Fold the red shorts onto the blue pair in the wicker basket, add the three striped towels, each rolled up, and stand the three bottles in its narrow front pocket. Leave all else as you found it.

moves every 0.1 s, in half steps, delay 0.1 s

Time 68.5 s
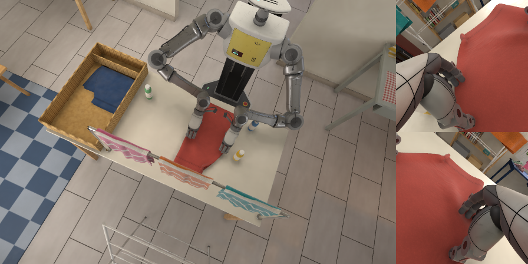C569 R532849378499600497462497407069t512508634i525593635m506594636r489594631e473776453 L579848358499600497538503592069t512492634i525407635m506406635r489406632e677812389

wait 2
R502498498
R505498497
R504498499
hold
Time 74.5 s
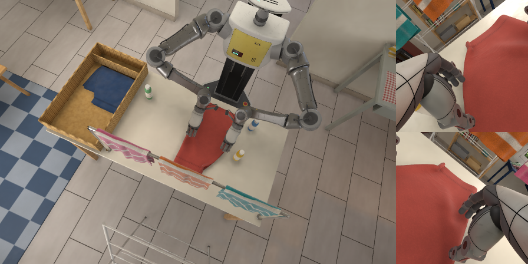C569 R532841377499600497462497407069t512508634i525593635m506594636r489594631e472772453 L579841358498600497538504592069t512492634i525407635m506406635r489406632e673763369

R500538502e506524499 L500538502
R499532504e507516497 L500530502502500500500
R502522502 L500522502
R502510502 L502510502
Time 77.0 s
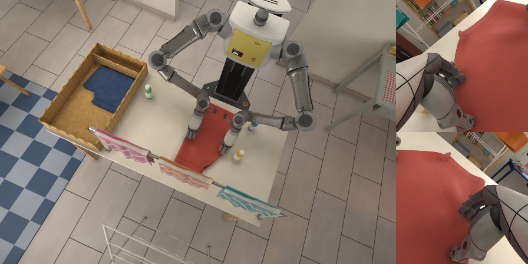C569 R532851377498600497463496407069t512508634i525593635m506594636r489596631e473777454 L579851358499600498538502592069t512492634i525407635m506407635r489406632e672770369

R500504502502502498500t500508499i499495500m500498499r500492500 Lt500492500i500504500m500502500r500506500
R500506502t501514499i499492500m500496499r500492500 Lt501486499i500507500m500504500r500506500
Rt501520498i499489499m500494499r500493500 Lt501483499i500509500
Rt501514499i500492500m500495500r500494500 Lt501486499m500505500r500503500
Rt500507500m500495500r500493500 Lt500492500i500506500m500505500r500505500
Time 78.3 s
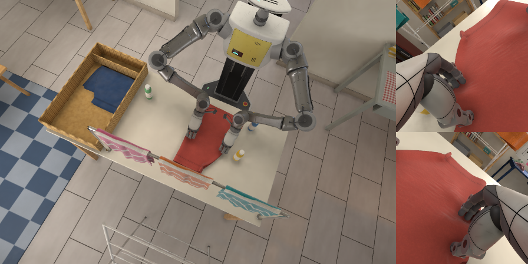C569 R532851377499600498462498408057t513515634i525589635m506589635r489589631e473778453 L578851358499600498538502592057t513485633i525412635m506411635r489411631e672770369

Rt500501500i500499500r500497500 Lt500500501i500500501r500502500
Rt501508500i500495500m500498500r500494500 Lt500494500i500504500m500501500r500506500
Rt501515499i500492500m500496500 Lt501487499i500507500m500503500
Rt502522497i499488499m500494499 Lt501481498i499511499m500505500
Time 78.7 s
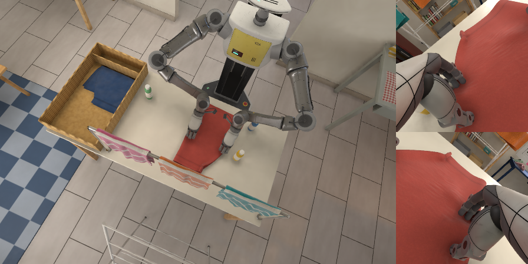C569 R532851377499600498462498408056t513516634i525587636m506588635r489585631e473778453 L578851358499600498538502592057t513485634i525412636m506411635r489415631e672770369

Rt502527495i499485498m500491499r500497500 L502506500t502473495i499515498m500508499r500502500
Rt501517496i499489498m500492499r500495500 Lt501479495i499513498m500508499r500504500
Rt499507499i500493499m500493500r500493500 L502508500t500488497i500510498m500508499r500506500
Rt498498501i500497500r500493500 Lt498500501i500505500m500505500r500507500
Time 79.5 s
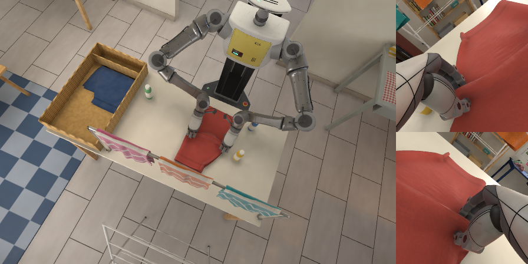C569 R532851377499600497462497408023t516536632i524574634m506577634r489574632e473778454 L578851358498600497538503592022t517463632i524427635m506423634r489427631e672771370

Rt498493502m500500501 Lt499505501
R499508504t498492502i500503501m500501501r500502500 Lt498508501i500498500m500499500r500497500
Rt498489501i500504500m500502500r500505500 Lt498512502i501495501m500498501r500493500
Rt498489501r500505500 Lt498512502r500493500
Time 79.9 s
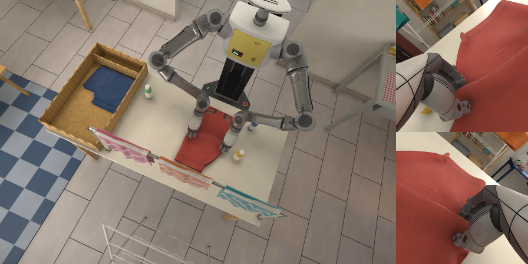C569 R532851377499600497462497408027t516533633i524575635m506577635r489576632e473778454 L578851358498600497538503592027t516467632i524426635m506423635r489425632e672771370

R499506504t498488501i500504500 Lt498512502i501495501m500498501
Rt498489502i500504501m500502501 Lt498512501i500495500m500498500r500498500
R500508502t498489502 Lt498511501
Rt498490502i501503501 Lt498511501i500496500
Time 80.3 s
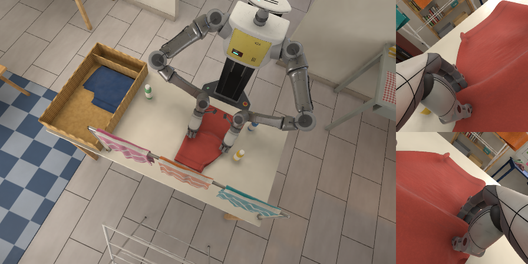C569 R532851377499600497462497408037t514525633i524579635m506579635r489579632e473778454 L578851358498600498538503592036t515474633i525422635m506422635r489421632e672771370

Rt499496501i500501500r500498500 L504508503t499503501i500499500r500503500
R499506504t500506499i500495499m500498499r500495500 Lt500494500i500504500m500502500r500505500
Rt501514497i499491498m500495499 Lt501484497i499509499m500505499r500505500
Rt501519496i499489498m500494499 Lt502476493i499514497m500508498
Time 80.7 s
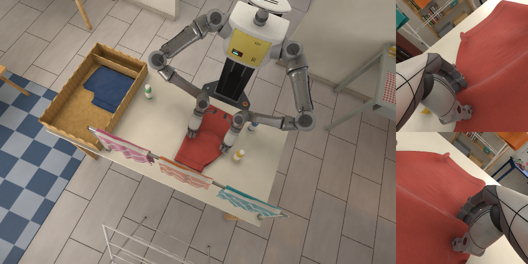C569 R532851378499600498462498408032t515528633i524575635m506577635r489575632e473778454 L578851358499600498538502592031t515471633i525424635m506423635r489425632e672771370

Rt502525492i499486497m500492498r500497499 Lt502473491i499515496m500509498r500503500
Rt501520493i499488497m500493498r500497499 Lt501484495m500507499r500503500
R502506502t500510497i500492498m500494499r500495500 Lt499495499i499507499r500504500
Rt498500501i500497500m500497501 L502506502t498500501i500504500m500502500r500504500
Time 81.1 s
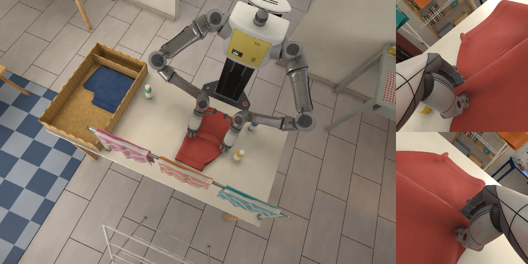C569 R532851377499600497462497408008t518545629i524567633m506571633r489571631e473778454 L578851358498600498538503592007t518454629i524432633m506430633r489429632e672771370

R501506504t498497502i500498500m500498501r500496500 L502508502t498504502i500502501m500501501r500504500
Rt498495503i500499501r500496500 Lt498505502i500501501r500503500
R500508502t498495502i500500501m500499500 Lt498506502i500499501r500503500
Rt498495502i500501501r500497500 Lt498505502
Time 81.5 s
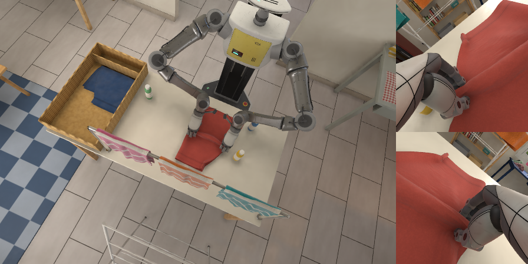C569 R532851377499600497462497408011t517540632i524566634m506569634r489568632e473778454 L578851358498600497538503592011t517459631i524433634m506431634r489433632e672771370

Rm500500501 Lt499505502m500500501r500501500
Rt499494502i501503501m500501501r500501499 Lt499506502i501497501m500499501r500498500
Rt499494502i501504501m500502501r500502499 Lt499506502m500498501r500497500
Rt499492502i501503501m500500501r500502499 Lt499501501i500499501m500500501r500501500
R501508504t498491502m500499501 Lt500497500i500502500m500501500
Rt498491502i501503501
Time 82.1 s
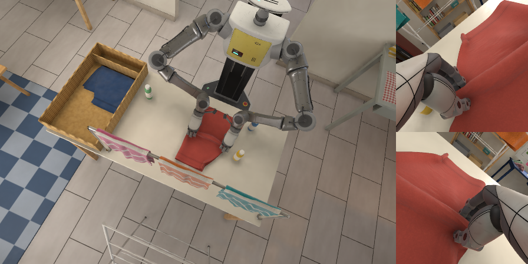C569 R532851377499600497462497408015t517538633i525567635m506569635r489569631e473778454 L578851358498600497538503592013t517461633i524433635m506431635r489433632e672771370

R500506502t499497501i500500501m500498500r500497500 Lt500491497i500506498m500504499r500502500
Rt500502500i500499500r500495500 Lt501487496i499508498m500505499
Rt501512497i499494498m500496499 L504508503t500489496
Rt502520493i499489496m500494497r500496500 Lt500491497
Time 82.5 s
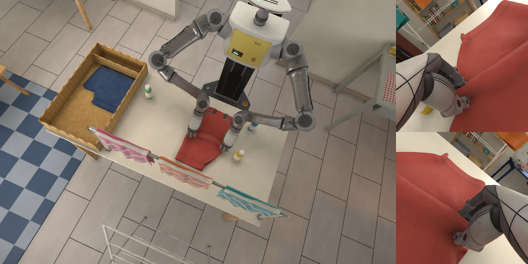C569 R532851377499600497462497408015t516536633i525567635m506568635r489566631e473778454 L578851358498600497538503592007t518457632i524435634m506433634r489435632e672771370

Rt503526489i498486495m500492497 Lt501483493i499511496m500506498r500502500
Rt502524489i498487495m500492497 Lt501481492i499512496m500507498
Rt502523489i498487495r500498500 Lt502478490i498514495m500508497
Rt502523490i498486495 L501510504t502477489i498515495
Rt502523490m499492497r500498500 Lt502477489
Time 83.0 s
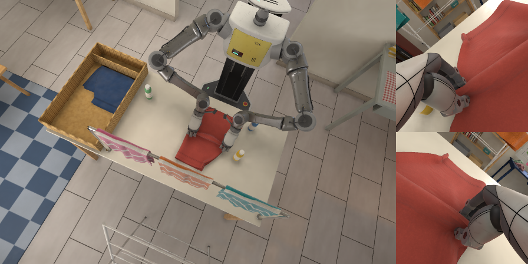C569 R532851377499600497462497408005t518544632i524564634m506566634r489564632e473778454 L578851358498600497538503592005t518456632i524436634m507434634r489437632e672771370

Rt502523490r500498500 Lt502477489m499508497r500501499
R500508502t502523489i499485494m499491497r500497500 Lt502476489r500502499
Rt502523489m500491497 Lt502476489
R499506504t502524489i498484495 Lt502476489i498516494
Rt502524489 L504508503t502476489m500509497
Rt502524489m500491497 Lt502476489
Rt502525489i498484494m499490497r500497499 Lt502476489
Rt503525488 Lt502476489r500502500
Rt503526488i498483493r500497499 Lt502476488
Rt503526488m500490496 Lt502476488
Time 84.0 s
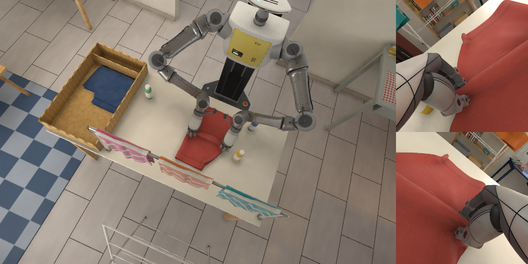C569 R532851377499600497462497408004t518543632i524563635m506564635r489561632e473778454 L578851358498600497538503592004t518455632i525436634m506434634r489438632e672771370

R499502504t503526488 L501504504t502476488
R499496504t503526488 L501498504t502476489
R499484504t503526488 L502484502t502476489
R502470502t503526488 L504470503t502476489
R502460502t503526488r500497500 L503462505t502475488
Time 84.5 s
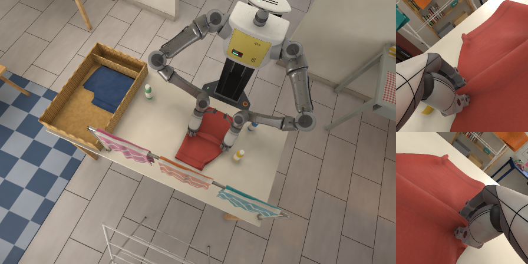C569 R532849377499600498462497408004t518544632i525563635m506563635r489561632e472776454 L578849358498600498538502592004t518456632i525436635m506435634r489439632e673769369

R501458504t503526488 L501460504t502475488i498517494
R502460502t503526488e497472495 L500458502t502475488m500509497e499468494
R500460500t503526488e497470493 L500460502t502475488
R500460500t503526488e497472495 L500460502t503475488r500502500
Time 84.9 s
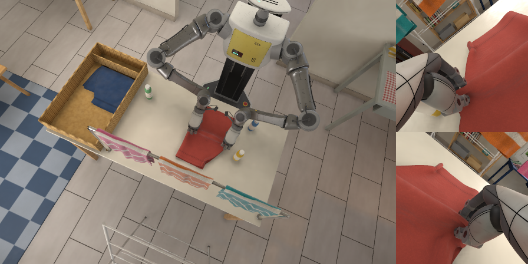C569 R532840378499600498462497408004t518544633i525563635m506563635r489560632e471770453 L579840358498600498538503592004t518456632i525436635m507435635r489439632e674763369

R502460502t503526488m500490496 L502460502t503474488m499510496
R502464502t503526487 L502464502t503474488
R502474502t503527487 L501474504t503474487
R500484502t503527487 L500482502t503474487i497517493
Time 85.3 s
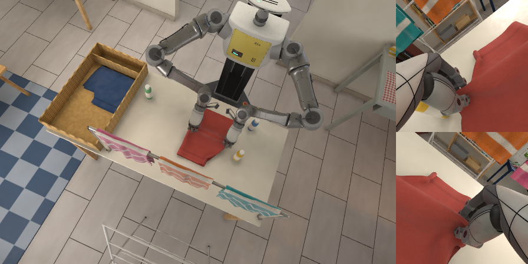C569 R532832378499600498462497408003t518544633i525563635m507563635r489560632e470766453 L579833358498600498538502592004t518456633i525436635m506435635r489439632e675758368

R500492502t503527487 Lt503474487
Rt503527487i497482493 Lt503474487
Rt503527487 Lt503474487
Rt503527487i498482493 Lt503474487
Rt503527487r500498499 Lt503474487
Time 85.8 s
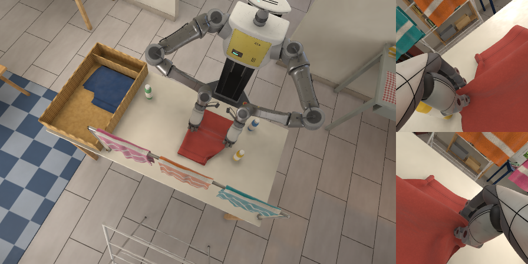C569 R532831378499600498462498408003t518544633i523563635m507563635r489560632e470765453 L579831358499600498538502592004t518456632i525436635m506435635r489439632e675757368

R500490502t503527487 L500490502t503474487
R497476504t503527487 L497476504t503474487
R495460503t503527487 L493460505t503474487
R493446505t503527487e493460503 L491444505t503474487e493460495
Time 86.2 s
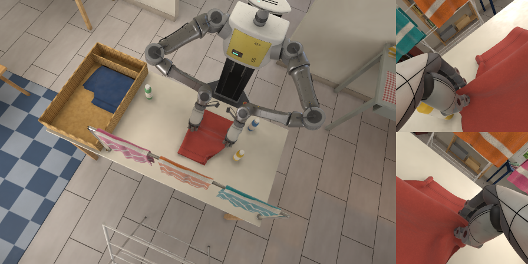C569 R532828378499600498462497408003t518543633i525563635m507563635r489559632e469762454 L578828359499600498538502592004t518456632i525436635m506435635r489439632e674755368

R489436505t503527487e491452507 L490434503t503474487e490452499
R490432503t503527487e491454509 L490432503t503474487e492452499
R490434503t503527487e493456509 L490432503t503474487
R492434501t503527487e495458507 L490432503t503474487
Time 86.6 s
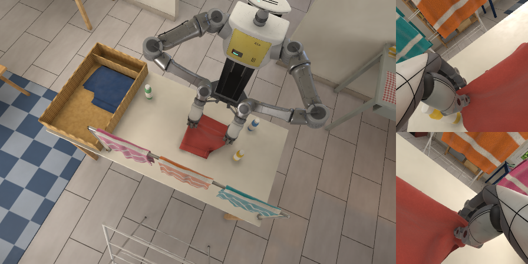C569 R530814378499600497462497408003t518543633i525563635m507563635r489559632e467752456 L576814359498600498538502592004t518456632i525436635m506435635r489439632e673744368

R492434501t503527487e497458508 L490434501t503474487
R490434499t503527487e495458509 L490434499t503474487
R488434496t503527487e499456508 L490434497t503474487
R489436492t503527487 L489436494t503474487
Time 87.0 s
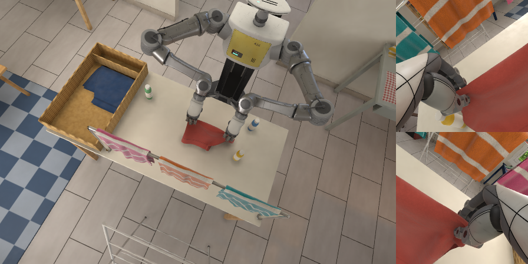C569 R527800377499600498462497408003t518543633i525563635m507563635r489559632e466742458 L573800358499600498538502592004t518456632i525436635m506435635r489439632e672735369

R488436488t503527487 L487436490t503474487
R488434486t503527487 L486436486t503474487
R488438486t503527487 L486438486t503474487
R484436482t503527487 L484436484t503474487
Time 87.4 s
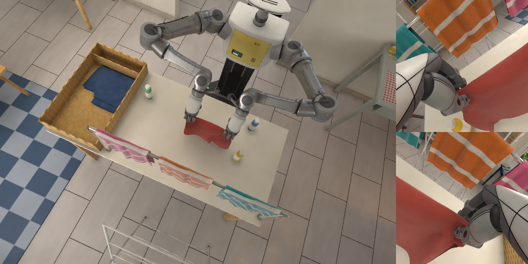C569 R524787375499600498462498408003t518543633i525563635m507563635r489559632e467735459 L570787356499600498538502592004t518456632i525436635m506435635r489439632e670727370

R483436479t503527487 L483436479t503474487e485464506
R483438477t503527487 L483438477t503474487
R483438475t503527487 L483438475t503474487
R484438473t503527487 L484438473t503474487
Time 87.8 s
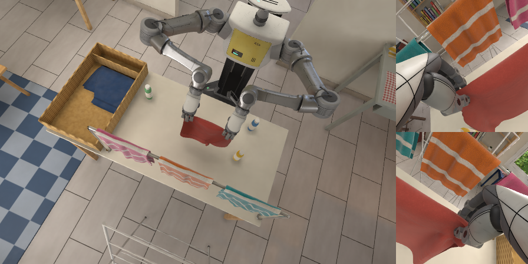C569 R520773369499600498462498408003t518543633i525563635m507563635r489559632e468728459 L566773351499600498538502592004t518456632i525436635m506435635r489439632e667720372

R485444476t503527487e513474492 L485446476t503474487
R489458480t503527487e511478493 L489458480t503474487
R493472489t503527487 L493472489t503474487
Rt503527487 L498486498t503474487
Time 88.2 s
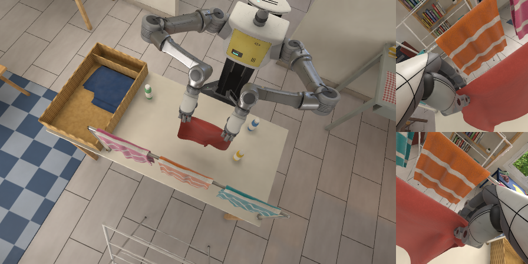C569 R517763364499600498462498408003t518543633i525563635m507563635r489559632e470723458 L563763345499600498538502592004t518456632i525436635m506435635r489439632e664716373

R502496502t503527487 Lt503474487
Rt503527487 Lt503474487
Rt503527487 Lt503474487
Rt503527487 Lt503474487
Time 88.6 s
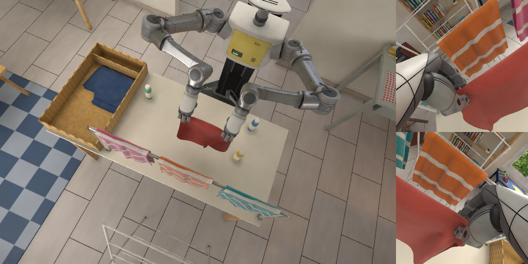C569 R517762364499600498462498408003t518543633i525563635m507563635r489559632e471723458 L563762345499600498538502592004t518456632i525436635m506435635r489439632e664716373

Rt503527487 Lt503474487
Rt503527487 L504498503t503474487
Rt503527487 Lt503474487
Rt503527487 Lt503474487
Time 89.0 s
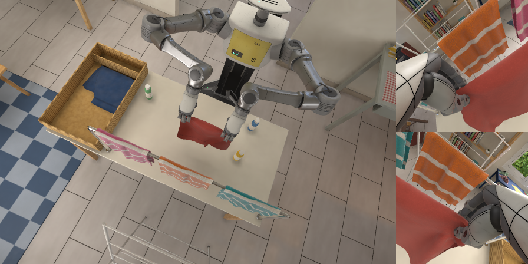C569 R517762364499600498462498408003t518543633i525563635m507563635r489559632e470723458 L563762345499600498538502592004t518456632i525436635m506435635r489439632e664716373

Rt503527487 Lt503474487
Rt503527487 Lt503474487
Rt503527487 Lt503474487
Rt503527487 Lt503474487
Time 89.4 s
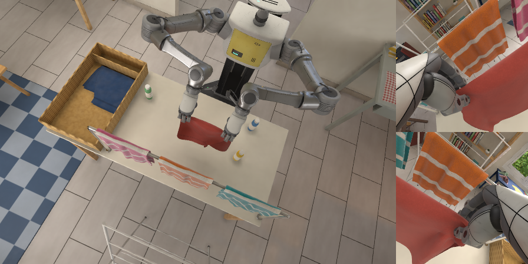C569 R517762364499600498462498408003t518543633i525563635m507563635r489559632e470723458 L563763345499600498538502592004t518456632i525436635m506435635r489439632e664716373

Rt503527487 Lt503474487 B500496500
Rt503527487 Lt503474487 B500490500
Rt503527487 Lt503474487 B499484500
Rt503527487 Lt503474487 B499478500
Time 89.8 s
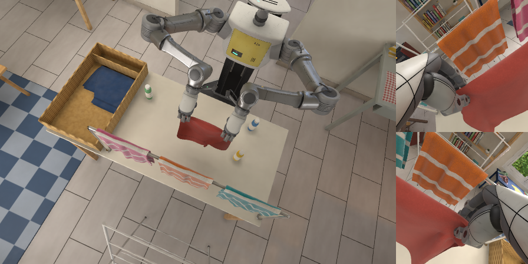C569 R515762364499600498462498408003t518543633i525563635m507563635r489559632e467723460 L561763346498600498538502592004t518456632i525436635m506435635r489439632e661716375

Rt503527487 Lt503474487 B499472500
Rt503527487 Lt503474487 B499466500
Rt503527487 Lt503474487 B499460500
Rt503527487 Lt503474487 B499456500
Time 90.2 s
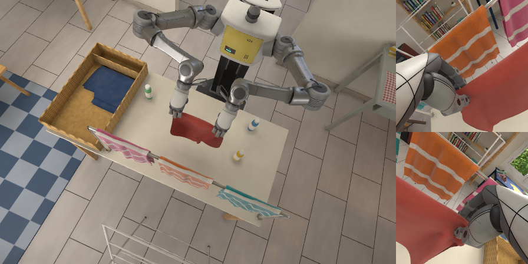C569 R503762370499600498462498408003t518543633i525563635m507563635r489559632e454723466 L549762351499600498538502592004t518456632i525436635m506435635r489439632e647716381

Rt503527487 Lt503474487 B499451500
Rt503527487 Lt503474487 B499446500
Rt503527487 Lt503474487 B499443500
Rt503527487 Lt503474487 B498440500
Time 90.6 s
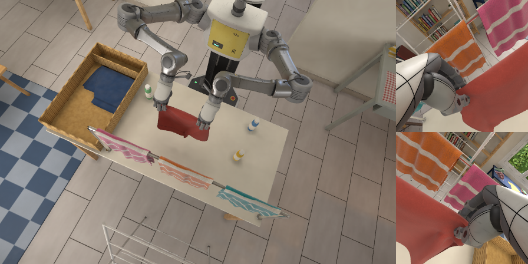C569 R482762379499600498462498408003t518543633i525563635m507563635r489559632e432723475 L528763360499600498538502592004t518456632i525436635m506435635r489439632e626716390

Rt503527487 Lt503474487 B498436500
Rt503527487 Lt503474487 B498433500
Rt503527487 L499496504t503474487 B498431500
Rt503527487 Lt503474487 B498429500
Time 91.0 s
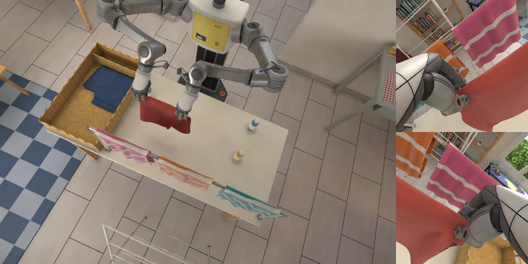C569 R456762391499600498462498408003t518543633i525563635m507563635r489559632e406723487 L502762372499600498538502592004t518456632i525436635m506435635r489439632e599716402

Rt503527487 Lt503474487 B498428500
Rt503527487 Lt503474487 B498428500
Rt503527487 Lt503474487 B498428500
Rt503527487 Lt503474487 B498428500
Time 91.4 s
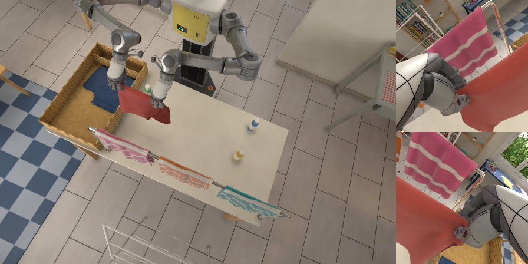C569 R426762404499600498462498408003t518543633i525563635m507563635r489559632e376723501 L472762385499600498538502592004t518456632i525436635m506435635r489439632e570716415

Rt503527487 Lt503474487 B498429499
Rt503527487 Lt503474487 B498431500
Rt503527487 Lt503474487 B498433500
Rt503527487 Lt503474487 B499436500
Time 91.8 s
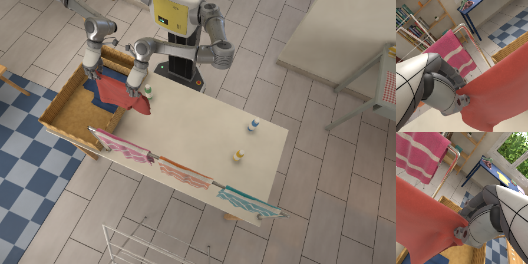C569 R398762417499600498462498408003t518543633i525563635m507563635r489559632e348723513 L444762398499600498538502592004t518456632i525436635m506435635r489439632e542716428

Rt503527487 Lt503474487 B499440500
Rt503527487 Lt503474487 B498443500
Rt503527487 Lt503474487 B498446500
Rt503527487 Lt503474487 B499450500
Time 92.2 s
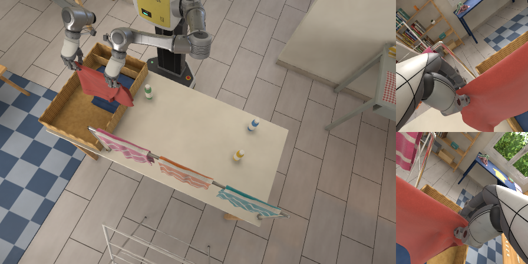C569 R373763428499600498462498408003t518543633i525563635m507563635r489559632e325723524 L419763409499600498538502592004t518456632i525436635m506435635r489439632e518716438

Rt503527487 Lt503474487 B499455500
Rt503527487 Lt503474487 B499461500
Rt503527487 Lt503474487 B499466500
Rt503527487 Lt503474487 B499472500
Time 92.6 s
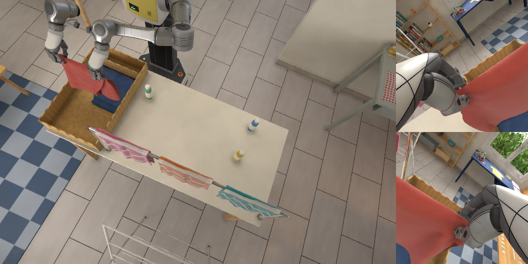C569 R356762436499600498462498408003t517543633i525563635m507563635r489559632e308723531 L402762417499600498538502592004t518456632i525436635m506435635r489439632e502716445

Rt503527487 Lt503474487 B499477500
Rt503527487 Lt503474487 B500483500
Rt503527487 Lt503474487 B500490500
Rt503527487 Lt503474487 B500496500
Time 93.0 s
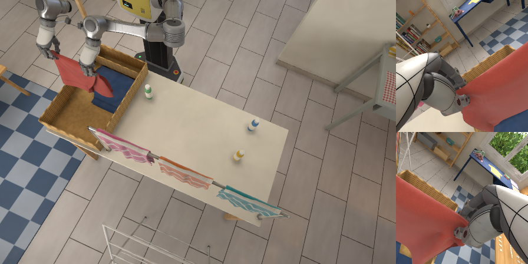C569 R348762440499600498462498408003t517543633i525563635m507563635r489559632e301723534 L394762421499600498538502592004t518456632i525436635m506435635r489439632e495716449

Rt503528487 Lt503474487
Rt503528487 Lt503474487
Rt503528487 Lt503474487
Rt503528487i497482493 Lt503474487
